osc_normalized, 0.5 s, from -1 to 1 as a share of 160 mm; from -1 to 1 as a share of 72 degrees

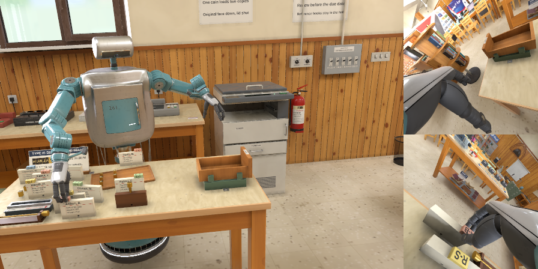R 697 -317 89, 1 0 -100, 95 -30 0, 13, tips 15 32 124, 21 60 125, 4 61 125. L 345 470 220, 0 0 -100, -85 -52 0, 96, tips 15 12 123, 21 -106 124, 4 -106 125. Base. Camera 1847 -205 631, -89 36 -30, 39 92 -5

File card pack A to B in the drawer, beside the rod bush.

[0.000, -0.001, 0.192, 0.000, 0.000, 0.000, 0.99, 0.000, 0.000, 0.000, 0.000, 0.000, 0.000, -0.001, -0.007, -0.009, 0.000, 0.000, 0.000, 0.000, 0.000, 0.000, -1.00, 0.000, 0.000, 0.000, 0.000, 0.000, 0.000, 0.000, 0.000, 0.000, 0.000, 0.000, 0.000]
